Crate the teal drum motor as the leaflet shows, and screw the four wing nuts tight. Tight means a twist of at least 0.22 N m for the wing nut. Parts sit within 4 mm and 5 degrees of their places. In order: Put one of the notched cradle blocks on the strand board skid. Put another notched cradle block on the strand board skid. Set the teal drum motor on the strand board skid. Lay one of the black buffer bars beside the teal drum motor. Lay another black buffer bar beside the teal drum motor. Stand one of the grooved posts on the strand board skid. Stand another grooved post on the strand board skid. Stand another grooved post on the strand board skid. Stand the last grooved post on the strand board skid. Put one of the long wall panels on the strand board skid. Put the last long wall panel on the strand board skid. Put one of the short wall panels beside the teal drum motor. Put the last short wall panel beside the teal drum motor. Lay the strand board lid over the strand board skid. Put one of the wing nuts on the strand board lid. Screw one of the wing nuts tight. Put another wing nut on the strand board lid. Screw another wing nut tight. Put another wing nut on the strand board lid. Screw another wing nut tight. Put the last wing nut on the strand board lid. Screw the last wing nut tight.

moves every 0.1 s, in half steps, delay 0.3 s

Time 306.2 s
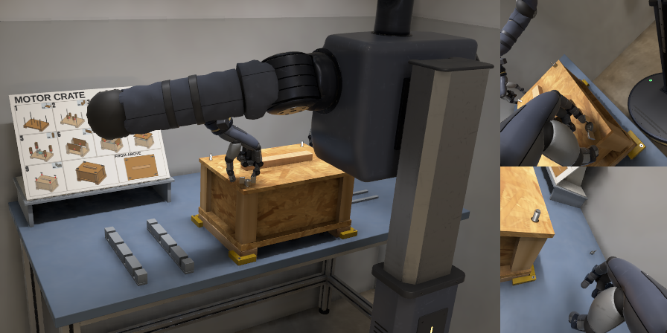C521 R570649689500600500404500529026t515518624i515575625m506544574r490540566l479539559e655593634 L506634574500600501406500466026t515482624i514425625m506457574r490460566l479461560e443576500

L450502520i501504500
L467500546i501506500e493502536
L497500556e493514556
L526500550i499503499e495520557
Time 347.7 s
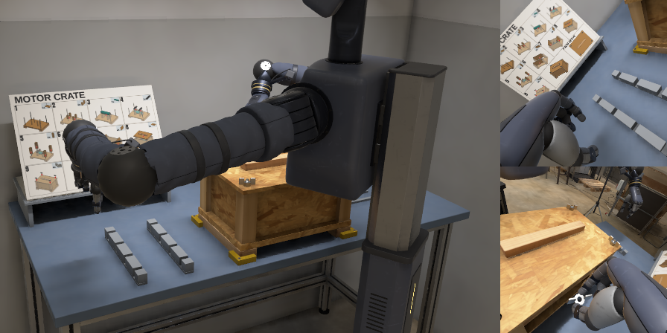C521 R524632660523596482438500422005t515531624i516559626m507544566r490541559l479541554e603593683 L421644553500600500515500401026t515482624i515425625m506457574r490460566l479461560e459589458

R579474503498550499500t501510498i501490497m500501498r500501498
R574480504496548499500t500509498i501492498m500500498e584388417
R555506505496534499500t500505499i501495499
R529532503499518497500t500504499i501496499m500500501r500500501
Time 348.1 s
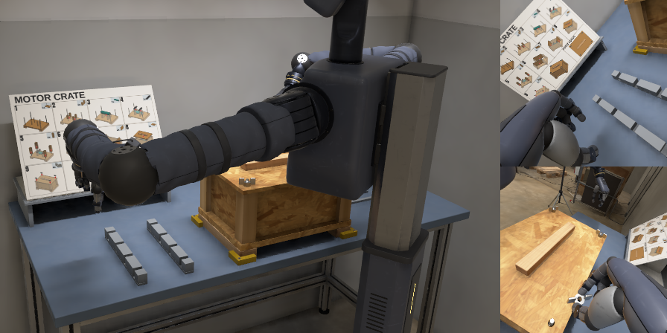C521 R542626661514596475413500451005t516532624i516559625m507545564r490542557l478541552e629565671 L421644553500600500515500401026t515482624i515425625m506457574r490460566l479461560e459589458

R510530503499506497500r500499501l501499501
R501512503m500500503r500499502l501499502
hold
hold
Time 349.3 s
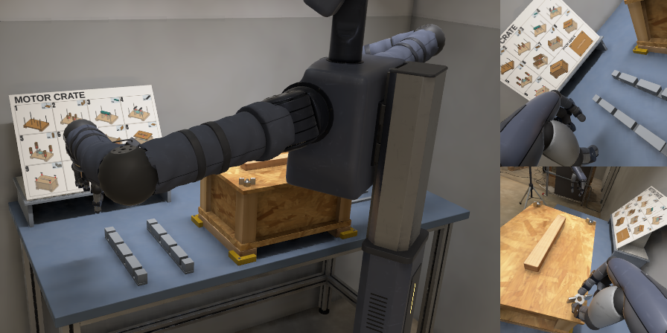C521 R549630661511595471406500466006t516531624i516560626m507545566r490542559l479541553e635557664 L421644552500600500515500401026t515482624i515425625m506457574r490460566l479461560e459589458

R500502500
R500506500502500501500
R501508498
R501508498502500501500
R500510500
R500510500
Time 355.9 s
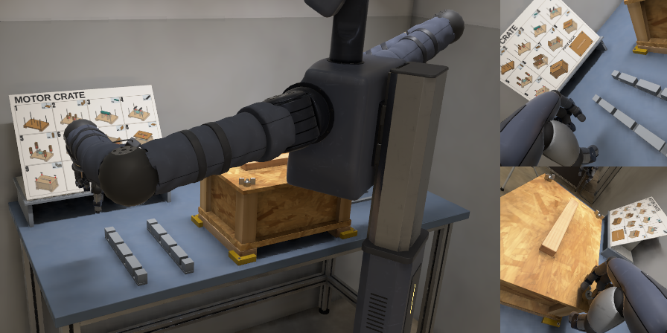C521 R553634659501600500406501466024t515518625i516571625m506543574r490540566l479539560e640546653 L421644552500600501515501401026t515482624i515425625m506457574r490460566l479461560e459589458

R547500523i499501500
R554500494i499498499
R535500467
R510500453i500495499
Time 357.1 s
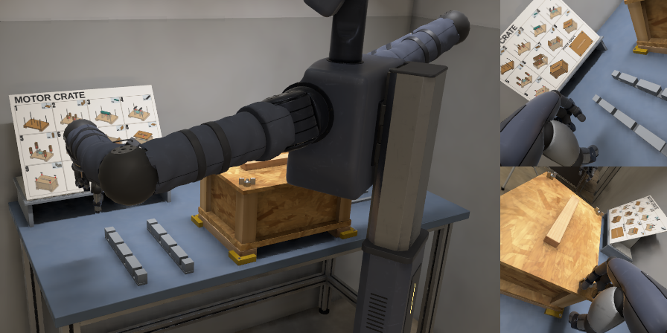C521 R560634661500600500406500467024t515518625i515572625m506543574r490540566l479540560e645545647 L421644553500600500515500401026t515482624i515425625m506457574r490460566l479461560e459589458

R491502489
R488502490i500504500
R484502491
R483502495i500504500
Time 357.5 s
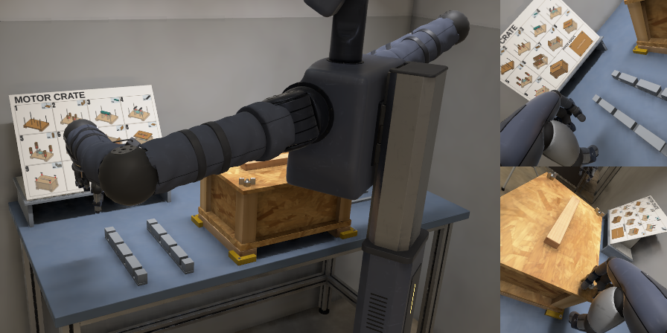C521 R560634660500600500406500467025t515518625i515574626m506543574r490540566l479540560e644545647 L421644553500600500515500401026t515482624i515425625m506457574r490460566l479461560e459589458

R480502498
R479500500
R485500500i499504500
Ri499504500
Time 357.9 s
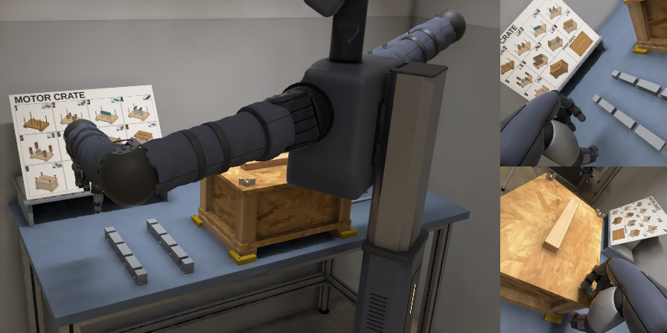C521 R556635658500600500406500466025t515518625i516574625m506543574r490540566l479539560e642545650 L421644552500600500515500401026t515482624i515425625m506457574r490460566l479461560e459589458

hold
hold
R494500505
R489498509i499500500e490498512
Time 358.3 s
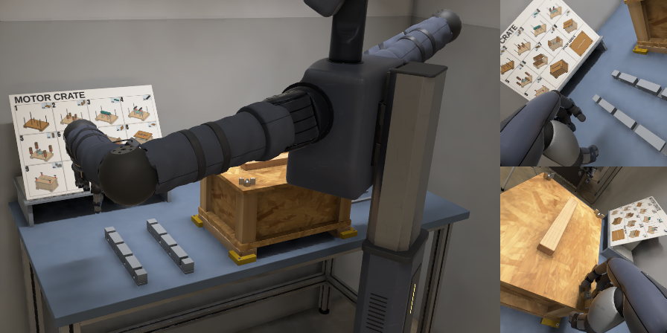C521 R554635658500600500406500466027t515518625i515577625m506543574r490540566l479540560e641545652 L421644552500600500515500401026t515482624i515425625m506457574r490460566l479461560e459589458

R490498514
R491500514i499500500
R493500515
R495500517i499499500
R498502520
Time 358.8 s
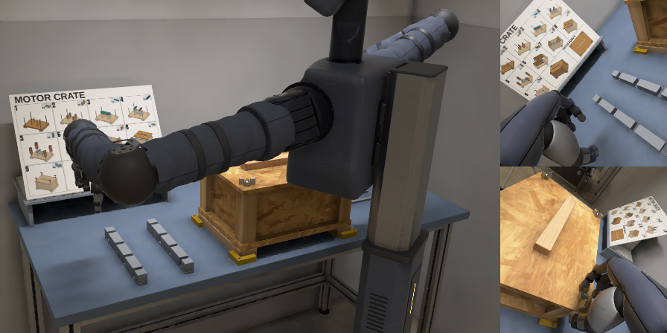C521 R553635660500600500406500466027t515518625i515577625m506543574r490540566l479539560e639546654 L421644552500600500515500401026t515482624i515425625m506457574r490460566l479461560e459589458

R500502521
Ri499498500
hold
R502500501i500497500
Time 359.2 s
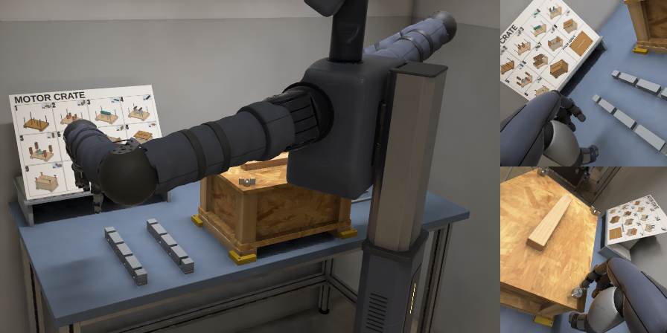C521 R552635663500600500406500466027t515518625i515577626m506543574r490540566l479539560e639547656 L421644552500600501515500401026t515482624i515425625m506457574r490460566l479461560e459589458

hold
R501500503i500496500
R505500506
R508498509
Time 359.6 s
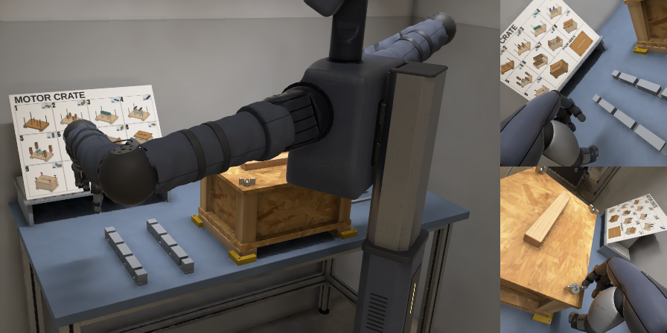C521 R552635665500600500406500466027t515518625i514577626m506543574r490540566l479539560e639548656 L421644552500600500515500401026t515482624i515425625m506457574r490460566l479461560e459589458

R511498512i500496499
R514500510
R516500509i501495499
R517500505
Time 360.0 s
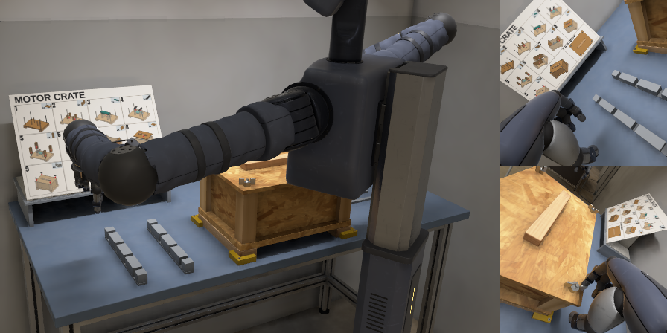C521 R553635666500600500406500466027t515518625i514577626m506543574r490540566l479539560e640548655 L421644552500600500515500401026t515482624i515425625m506457574r490460566l479461560e459589458

R518502502i501494499
R520502498
R517500499i501491499
Ri501489500
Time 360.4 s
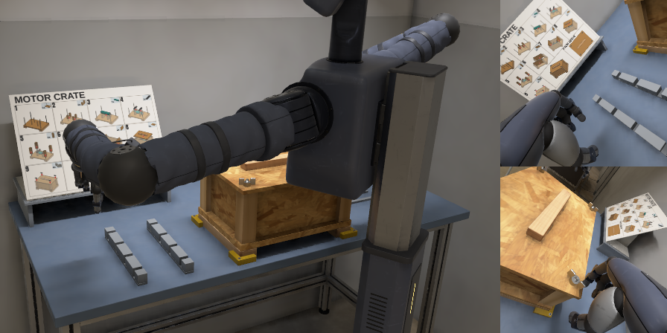C521 R556635667500600501406500466028t515518625i515579625m506543574r490540566l479539560e642548653 L421644552500600500515500401026t515482624i515425625m506457574r490460566l479461560e459589458

R507502498i502486499
Ri502485499
Ri502484499
Ri503483498
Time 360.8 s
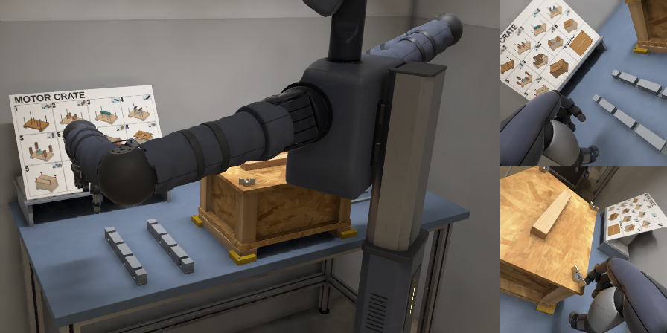C521 R557635667500600501406500467029t515518625i514582626m506543574r490540566l479540560e643548651 L421645552500600500515500401026t515482624i515425625m506457574r490460566l479461560e459589458

Ri503482498
Ri503481498
R507500498i503481498
R508500496i503480497
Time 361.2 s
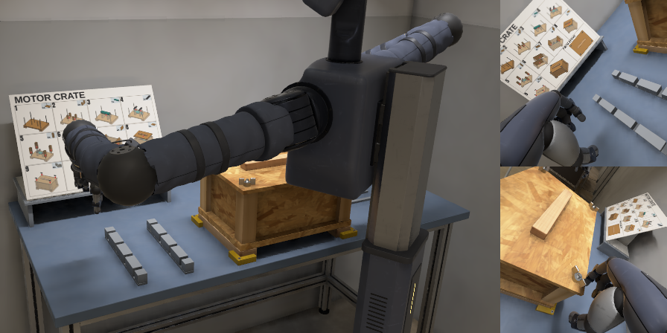C521 R557635667500600501406500467029t515518625i514580626m506543574r490540566l479540560e643548651 L421645552500600500515500401026t515482624i515425625m506457574r490460566l479461560e459589458

R514502494
R519502491i503480497
R521502488i503479496
R521502486
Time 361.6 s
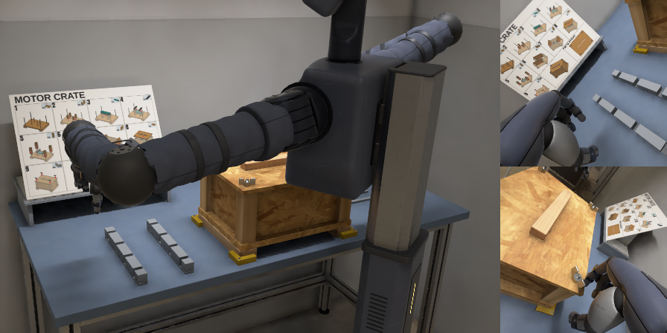C521 R557635667500600501406500467028t515518625i515579626m506543574r490540566l479539560e643547651 L421645552500600500515500401026t515482624i515425625m506457574r490460566l479461560e459589458

Ri504478496
Ri505476496
Ri505475495
Ri505474495
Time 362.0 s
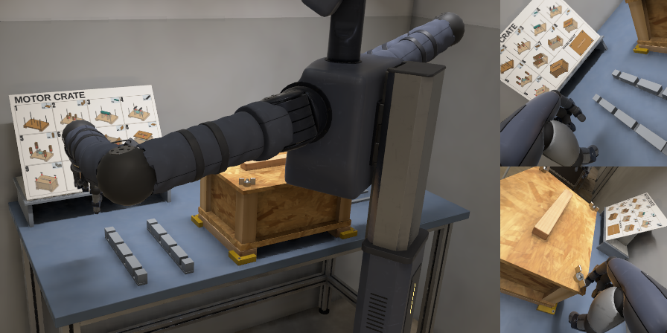C521 R558635667499600501405500468029t515518625i513580626m506543574r490540566l479539560e644547649 L420645553500600500515500401026t515482624i515425625m506457574r490460566l479461560e459589458

R509502492i505473495
R499500497i506473494
R493498502i506473494
R491498503
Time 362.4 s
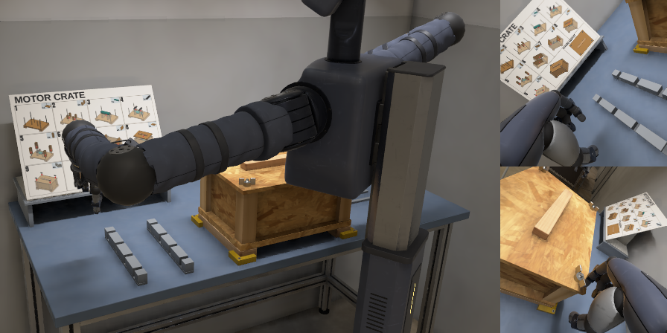C521 R558635667500600501405500468028t515518625i513579625m506543574r490540566l479540560e644547650 L420645553500600500515500401026t515482624i515425625m506457574r490460566l479461560e459589458

R492496500
R497492497i501484495
R501478496i501488496
R510462495500500500500i500493498e510482476
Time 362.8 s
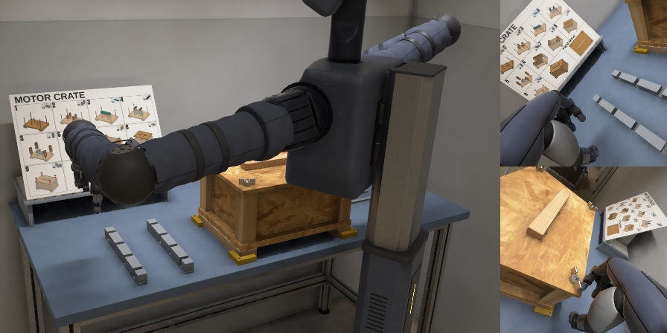C521 R555634668500600501406500467021t515518625i518566624m506543574r490540566l479540560e642548653 L421645553500600500515500401026t515482624i515425625m506457574r490460566l479461560e459589458

R516446495i499511503e516476461
R520436496502502501500i497518505
R529432501i497516504
R544434507i498509501e537510442
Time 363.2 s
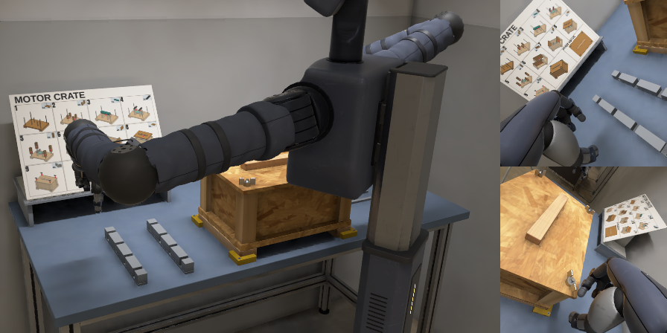C521 R557627667500600501406501467017t515518625i518558622m506543574r490540566l479540560e643545648 L421644553500600500515500401026t515482624i515425625m506457574r490460566l479461560e459589458

R549444511i499504500e538528451
R543460509e531536468
R529476509e520528483
hold
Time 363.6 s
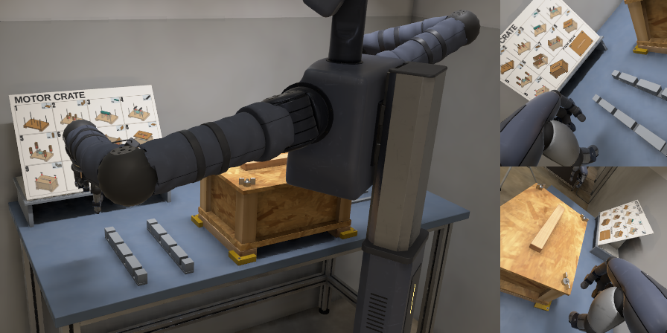C521 R565613668500600502405500468026t515518625i515574625m506543574r490540566l479540560e651546636 L421644552500600501515500401026t515482624i515425625m506457574r490460566l479461560e459589458

hold
R498500499
hold
hold
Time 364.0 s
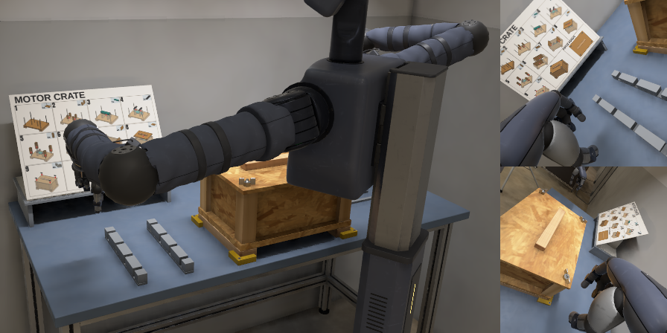C521 R569610669500600502405500468026t515518625i515575625m506543574r490540566l479540560e653550634 L421644553500600500515500401026t515482624i515425625m506457574r490460566l479461560e459589458

hold
R500500500
hold
R503500499
hold
R500500500
hold
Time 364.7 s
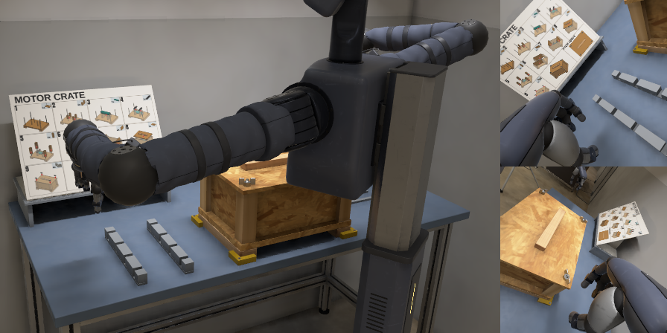C521 R569610669500600502405501468026t515518625i515575625m506543574r490540566l479540560e654550634 L421644552500600500515500401026t515482624i515425625m506457574r490460566l479461560e459589458

hold
hold
hold
hold
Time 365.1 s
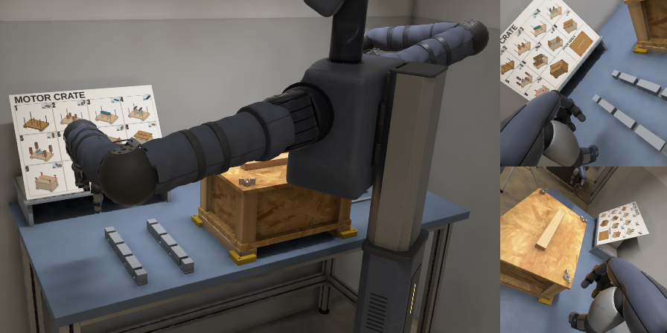C521 R569610669500600502405501468026t515518625i515575625m506543574r490540566l479540560e654550634 L421644552500600500515500401026t515482624i515425625m506457574r490460566l479461560e459589458

hold
hold
hold
hold
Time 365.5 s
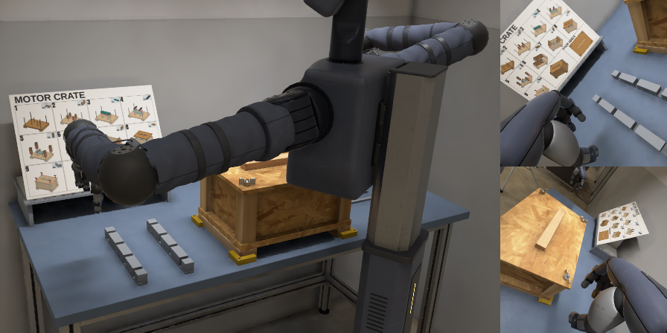C521 R569610669500600502405501468026t515518625i515575625m506543574r490540566l479540560e654550634 L421644552500600500515500401026t515482624i515425625m506457574r490460566l479461560e459589458

hold
hold
hold
hold
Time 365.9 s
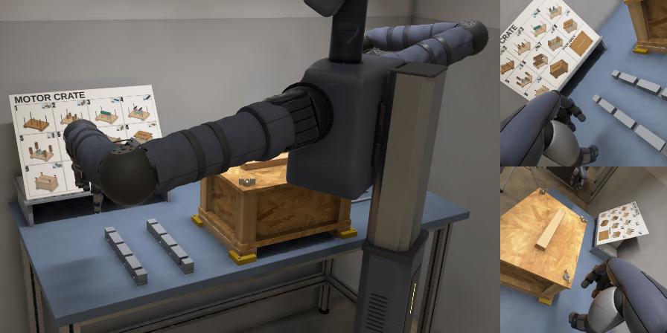C521 R569610669500600502405501468026t515518625i515575625m506543574r490540566l479540560e654550634 L421644552500600500515500401026t515482624i515425625m506457574r490460566l479461560e459589458

done
